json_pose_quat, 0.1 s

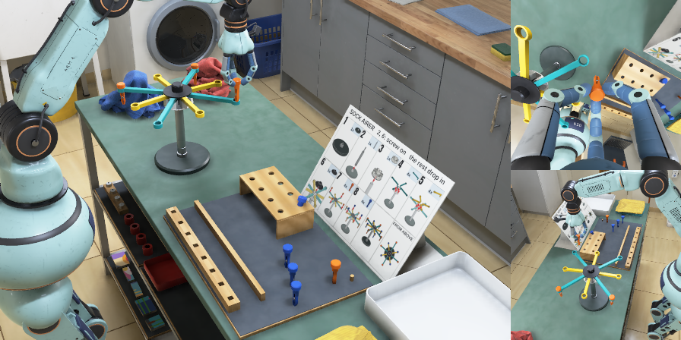R 566 57 317, 0 1 -100, -9 -100 -1, 18, tips 0 -16 147, 16 10 146, -15 8 146. Base. Camera -159 -1459 1158, 38 73 -56, 89 -46 0
{"arm": {"position": [0.566, 0.057, 0.317], "rotation": [0.003, -0.999, 0.044, 0.002], "gripper": 0.018, "thumb": [0.000, -0.016, 0.147], "index": [0.016, 0.010, 0.146], "middle": [-0.015, 0.008, 0.146]}, "base": [0.000, 0.000, 0.000]}

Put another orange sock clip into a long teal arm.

{"arm": {"position": [0.577, 0.090, 0.317], "rotation": [0.003, -1.000, 0.013, 0.003], "gripper": 0.004, "thumb": [0.000, -0.005, 0.142], "index": [0.003, 0.001, 0.139], "middle": [-0.003, 0.001, 0.140]}}
